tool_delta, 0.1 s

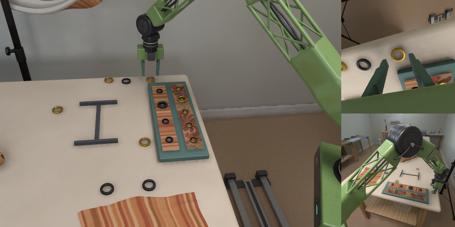R -62 753 1224, 0 100 0, 99 0 14, 52. Base. Camera 784, 2 62 78, 100 -4 0

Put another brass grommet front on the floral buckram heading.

R500500502500500500500 B500500500
